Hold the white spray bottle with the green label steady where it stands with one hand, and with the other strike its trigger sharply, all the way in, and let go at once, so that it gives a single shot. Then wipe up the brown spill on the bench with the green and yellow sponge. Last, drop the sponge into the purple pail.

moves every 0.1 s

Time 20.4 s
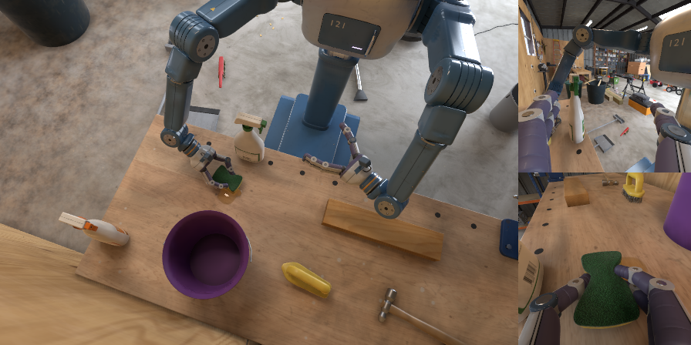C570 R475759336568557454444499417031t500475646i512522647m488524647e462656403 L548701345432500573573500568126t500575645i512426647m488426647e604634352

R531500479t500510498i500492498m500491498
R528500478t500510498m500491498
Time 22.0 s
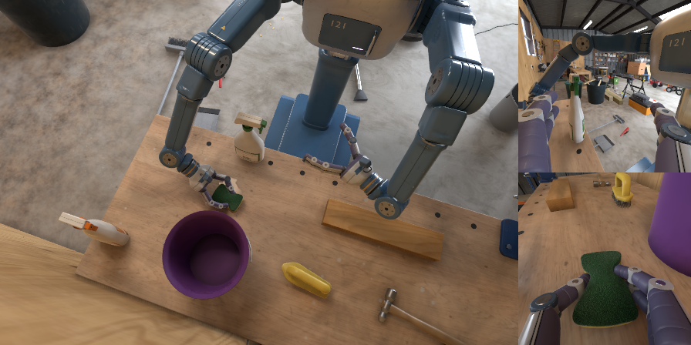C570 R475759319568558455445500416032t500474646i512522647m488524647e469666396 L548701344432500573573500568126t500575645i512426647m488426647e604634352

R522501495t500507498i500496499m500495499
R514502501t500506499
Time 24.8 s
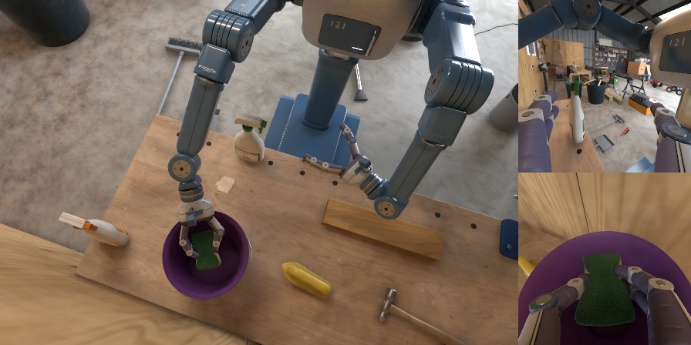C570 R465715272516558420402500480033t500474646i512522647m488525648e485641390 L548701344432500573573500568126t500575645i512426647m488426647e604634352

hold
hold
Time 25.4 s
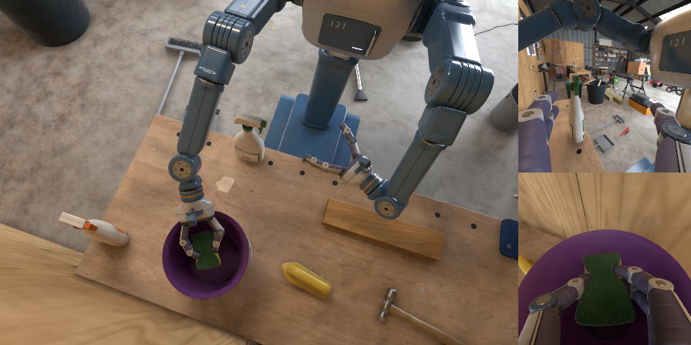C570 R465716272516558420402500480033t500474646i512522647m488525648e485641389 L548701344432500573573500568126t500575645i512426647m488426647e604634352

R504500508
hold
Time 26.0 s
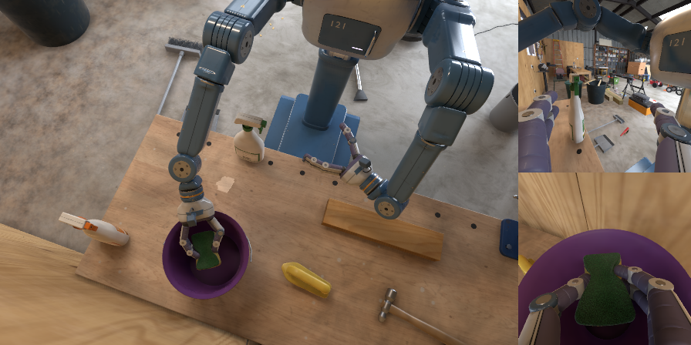C570 R465716272516558420402500480033t500474646i512522647m488525648e485641390 L548701344432500573573500568126t500575645i512426647m488426647e604634352

Rt500496502i500507502m500504502
Rt500472505i500531504m500528504
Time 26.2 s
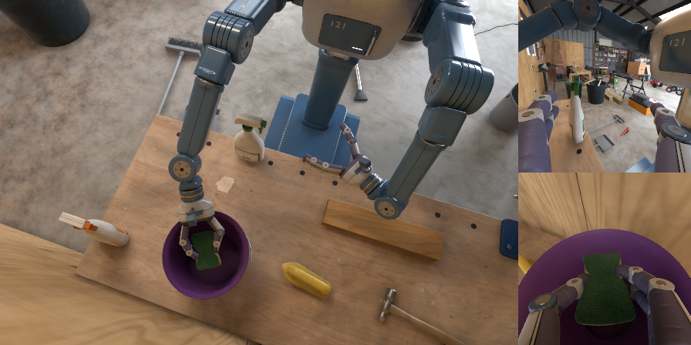C570 R465716272516558420402500480042t500469648i512527649m488530649e485641390 L548701344432500573573500568126t500575645i512426647m488426647e604634352

Rt500458500i500543500m500540500
Rt500458496i500543496m500541496
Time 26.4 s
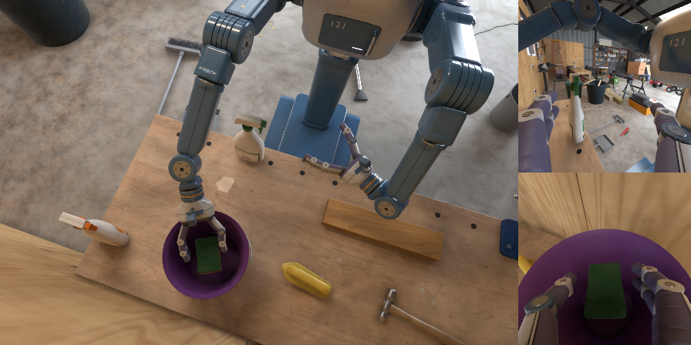C570 R465716272516558420402500480097t500442650i512555651m488556651e485641390 L548701344432500573573500568126t500575645i512426647m488426647e604634352

Rt500476495i500527495m500526495
Rt500489497m500512497
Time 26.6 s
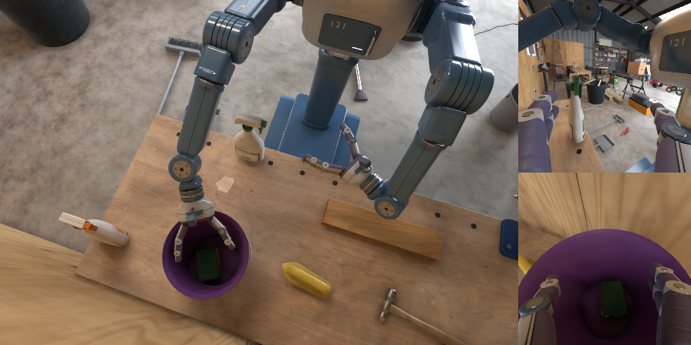C570 R465716272516558420402500480126t500426646i512572647m488573647e485641390 L548701344432500573573500568126t500575645i512426647m488426647e604634352

Rt500498499
Rt500499499
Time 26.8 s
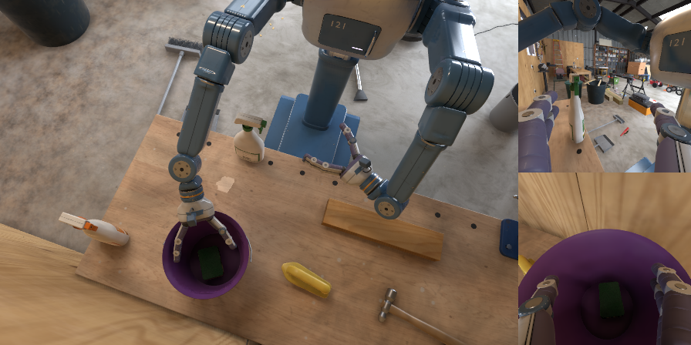C570 R465716272516558420402500480126t500425646i512574647m488574647e485641390 L548701344432500573573500568126t500575645i512426647m488426647e604634352

hold
hold
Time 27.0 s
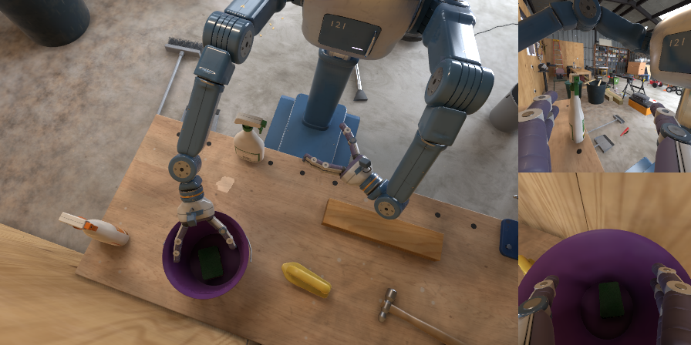C570 R465716272516558420402500480126t500425645i512574647m488574647e485641390 L548701344432500573573500568126t500575645i512426647m488426647e604634352

hold
hold
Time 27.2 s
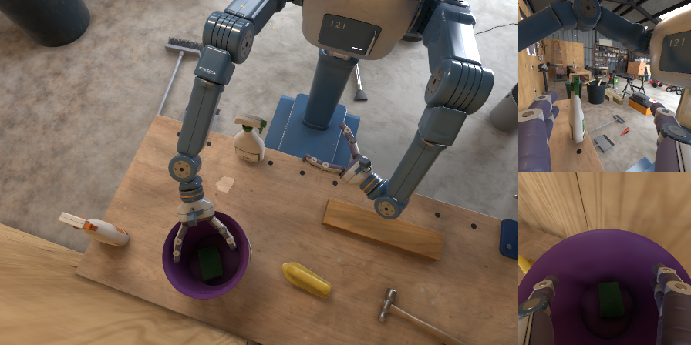C570 R465716272516558420402500480126t500425645i512574647m488574647e485641390 L548701344432500573573500568126t500575645i512426647m488426647e604634352

hold
hold
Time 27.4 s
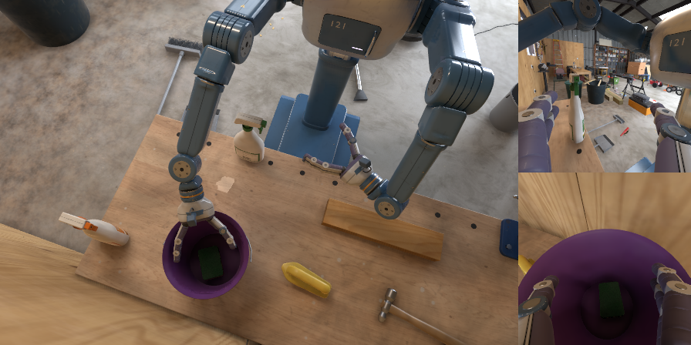C570 R465716272516558420402500480126t500425645i512574647m488574647e485641390 L548701344432500573573500568126t500575645i512426647m488426647e604634352

hold
hold
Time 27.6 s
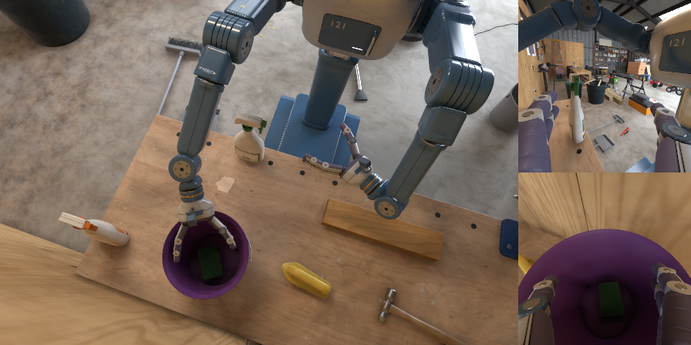C570 R465716272516558420402500480126t500425645i512574647m488574647e485641390 L548701344432500573573500568126t500575645i512426647m488426647e604634352

hold
hold
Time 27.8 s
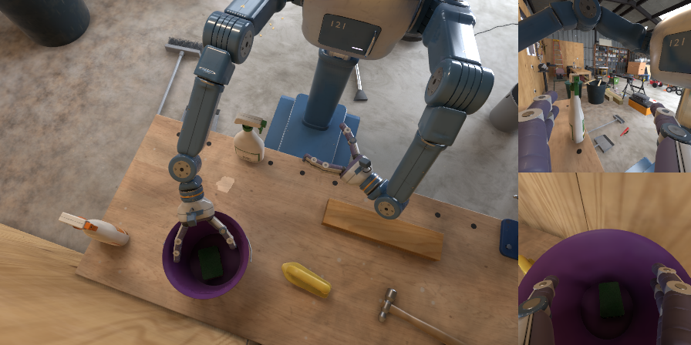C570 R465716272516558420402500480126t500425645i512574647m488574647e485641390 L548701344432500573573500568126t500575645i512426647m488426647e604634352

hold
R504498508
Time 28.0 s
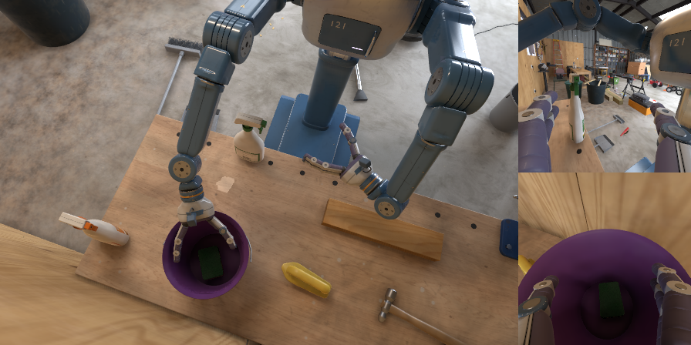C570 R465716272516558420402500480126t500425645i512574647m488574647e485641390 L548701344432500573573500568126t500575645i512426647m488426647e604634352

R503488511
R502476515
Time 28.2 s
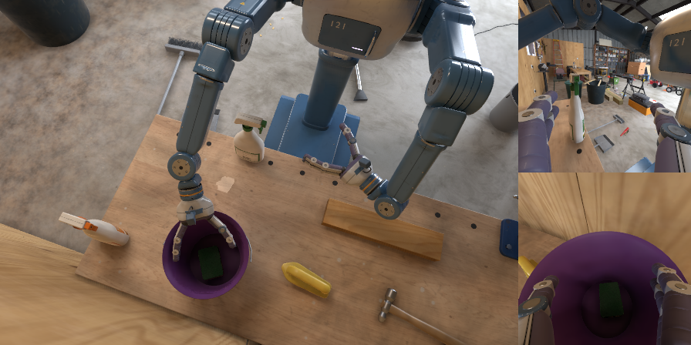C570 R465712273516558420402500480126t500425645i512574647m488574647e485640390 L548701344432500573573500568126t500575645i512426647m488426647e604634352

R501466519
R500461521
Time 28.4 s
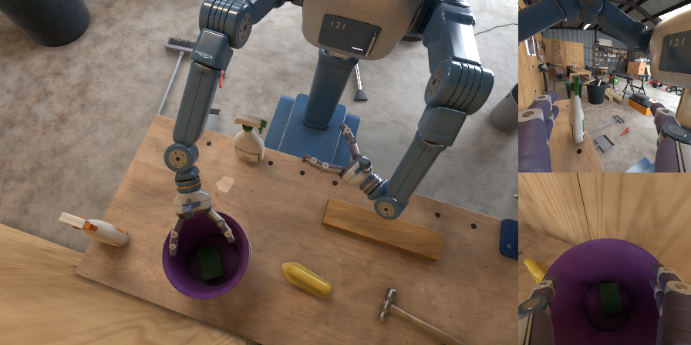C570 R464707276516558420402500480126t500425645i512574647m488574647e485632393 L548701344432500573573500568126t500575645i512426647m488426647e604634352

R499459520
R499460518
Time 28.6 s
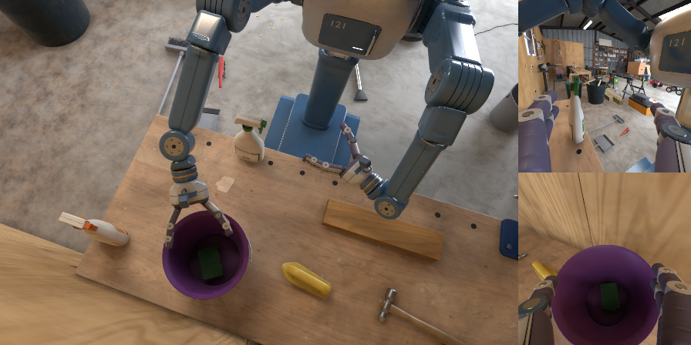C570 R464696280516558420402500480126t500425645i512574647m488574647e484625397 L548701344432500573573500568126t500575645i512426647m488426647e604634352

R500466516
R500471514
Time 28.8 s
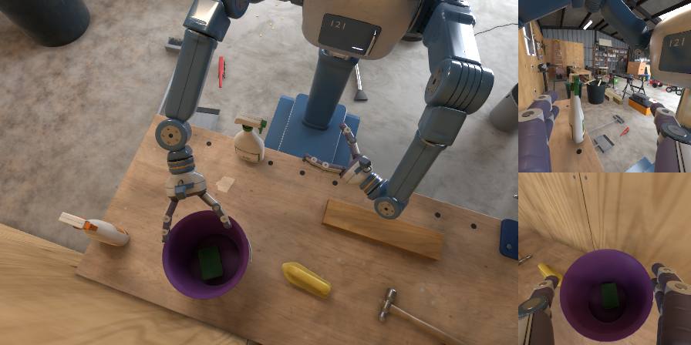C570 R463689282516558420402500480126t500425645i512574647m488574647e484619401 L548701344432500573573500568126t500575645i512426647m488426647e604634352

R500475512
R500480511499500500500
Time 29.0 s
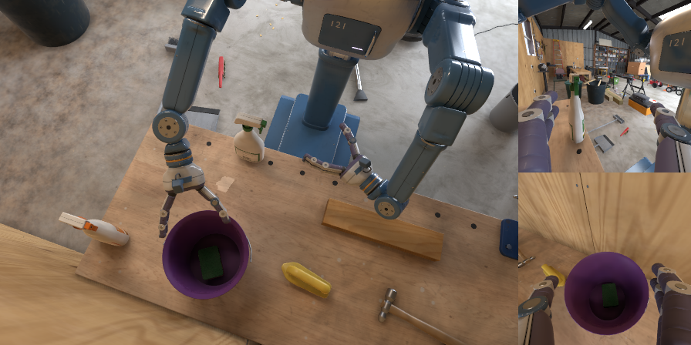C570 R463684284516558420402500480126t500425645i512574647m488574647e484616404 L548701344432500573573500568126t500575645i512426647m488426647e604634352

R500488508
R501496505
